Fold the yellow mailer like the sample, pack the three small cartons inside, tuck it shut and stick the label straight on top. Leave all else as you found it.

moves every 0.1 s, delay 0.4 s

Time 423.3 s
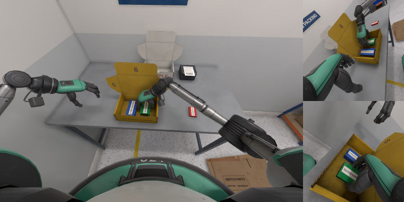C553 R487634334500600499400500507053t515511624i521579625m504579626r488578622l473575609e572586279 L422600324506600507421509439072t515497624i521410625m504409625r487409622l473411609e381574230 E500552

Rt501513499
Rt501510499i500495499m500497499r500498500
Rt500503500i500498500m500499500r500499500
Rt500499500i500501500m500501500r500501500
Rt500499500i500502500m500502500r500502500l500502500
Rt500499500i500502500m500502500r500502500l500503500
Rt500498500i500502500m500502500r500503500l500503500
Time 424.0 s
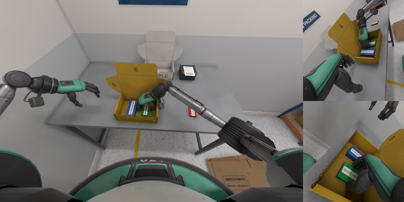C553 R487639334500600500400500507054t514510624i521578625m504579626r488578622l473575609e571588277 L422600324506600507422509439072t515497624i521410625m504409625r487409622l473411609e381574229 E500552

Rt500495500i500506500m500507500r500507500l500507500
Rt501494500i500508500m500509500r500509500l500513499
Rt501497500m500506500
Rt501500500
R500496501l500502500
R500480501
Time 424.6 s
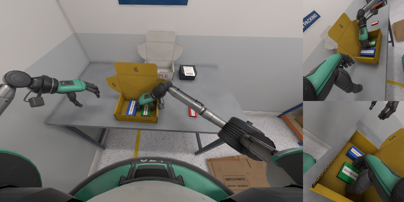C553 R488639334500600500400500507064t514505624i521585625m504585626r488585622l473581609e571588277 L422600324506600507421509439072t515497624i521410625m504409625r487409622l473411609e381574229 E500552

R500463501
R501453500
R503453499500501500500
R511456493500505500500
R522463486499509500500t500499500i500501500m500502499r500501500l500502499
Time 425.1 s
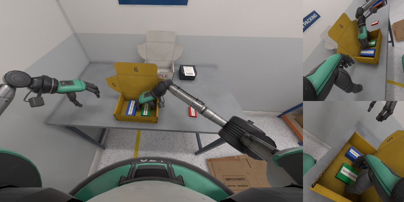C553 R488634334500600500400500507070t515504624i521589625m504589626r488590622l472591609e572587278 L422600324506600507421509439072t515497624i521410625m504409625r487409622l473411609e381574229 E500552

R537476483499510500500
R549489484499510500500i500501500m500501500
R555497491l500500501
R557501498
R557502503
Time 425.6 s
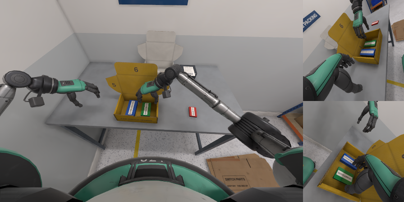C553 R494612331500600500401500516071t515504624i521589625m504590625r488590622l473592608e579583279 L422600324506600507422509439072t515497624i521410625m504409625r487409622l473411609e381574229 E500552

R557502504500498499500
R557502505500497499500l500502499
R557502505499497500500
R558502505499498500500
R558502504500498500500
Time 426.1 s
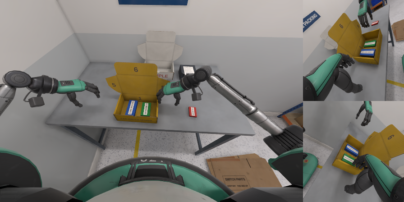C553 R522611328499600499403499522072t515503624i521590625m504590626r488591622l473591609e599578266 L422600324506600507422509439072t515497624i521410625m504409625r487409622l473411609e381574229 E500552

R557502504500498499500l499503499
R553502504500498499500e513483490
R534501503
hold
hold
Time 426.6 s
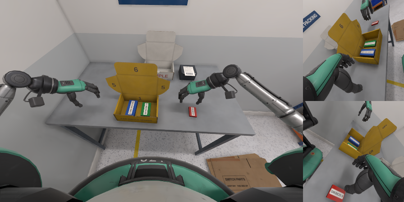C553 R554612331500600499402500518072t515503624i521590625m504590626r488591622l474590609e613569254 L422600324506600507422509439072t515497624i521410625m504409625r487409622l473411609e381574229 E500552

hold
hold
hold
hold
hold
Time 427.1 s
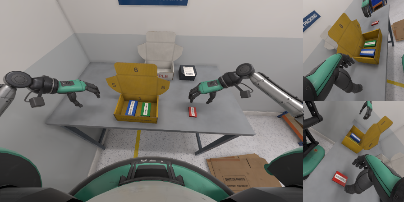C553 R563613332500600499401500517072t515503624i521590625m504590626r488591622l473591609e615566253 L422600324506600507421509439072t515497624i521410625m504409625r487409622l473411609e381574229 E500552

hold
R500518499t500501500r500496500l499498501
R500536498500499501500t500506500i500498500m500499500
R500545497t500503500m500498500r500499500
R501541498t500502500i500499500m500499500r500499500
R500534499t500506500i500496500m500497500
R499527499t500501500i499500500m500500499
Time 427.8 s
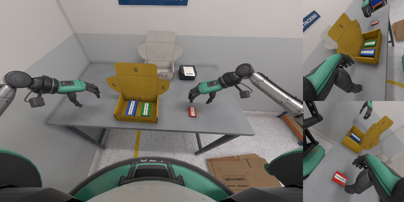C553 R563615332500600500401500517072t515503624i521590625m504590626r488590622l473590609e614566253 L422600324506600507421509439072t515497624i521410625m504409625r487409622l473411609e381574229 E500552

R500523499t500505500i500497500m500498500
R500520500t500497500i500499500l500501500
R500513500i500499500
R500505500
Rt500499500
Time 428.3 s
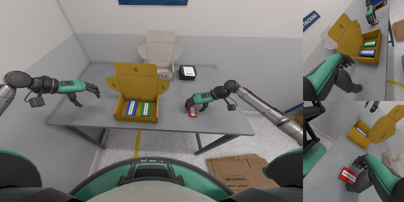C553 R563636330499600499401499516063t515510624i521587625m504588625r488587622l472589609e610574252 L422600324506600507421509439072t515497624i521410625m504409625r487409622l473411609e381574229 E500552

Rt500503500i500497500m500497500r500498500l500499500
Rt500505500i500495500m500495500r500496500l500497500
R500499500t500505500m500495500r500496500l500498500
Rt500504500i500495500m500495500r500495500l499501499
Rt500504500i500495500m500495500r500495500l499503498
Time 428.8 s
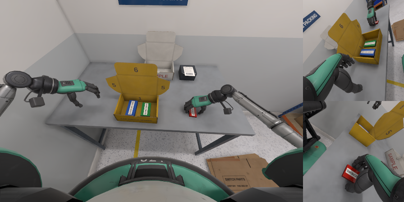C553 R563640330499600499401499516064t515508624i521586625m504587626r488587622l472589609e609575252 L422600324506600507421509439072t515497624i521410625m504409625r487409622l473411609e381574229 E500552

Rt500504500i500495500m500495500r500495500l499503498
Rt500504500i500495500m500494500r500495500l499508498
Rt500504500i500495500m500494500r500494500
Rt500504500i500495500m500494500r500494500
Rt500501500i500499500m500499500r500493500
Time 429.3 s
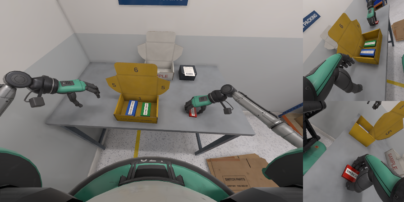C553 R563640330499600499401499516050t515514624i521578625m504579626r488580622l473583611e609575252 L422600324506600507421509439072t515497624i521410625m504409625r487409622l473411609e381574229 E500552

Rt500506499i500498499m500500499
Rt500512498i500496499m500499499r500498499
R500498500t500513498i500495499m500497499r500498499
R500485500t499513498i500494499m500496499
R500471500r500498499
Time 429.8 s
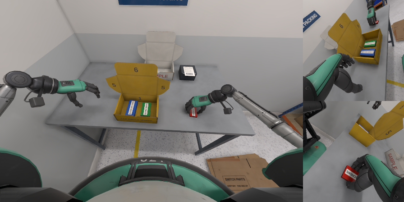C553 R563640331499600499401499516042t516516625i521573626m504573626r488572622l472590609e609575252 L422600324506600507421509439072t515497624i521410625m504409625r487409622l473411609e381574229 E500552

R500463500
R500465500
R500478500r500499500
R500491500
hold
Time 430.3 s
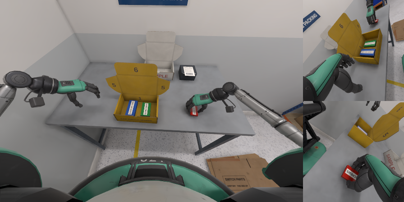C553 R563635330499600499401499516040t516518624i521573625m504573625r488572622l472591609e610573252 L422600324506600507421509439072t515497624i521410625m504409625r487409622l473411609e381574229 E500552

hold
hold
hold
hold
R497478500500502500500
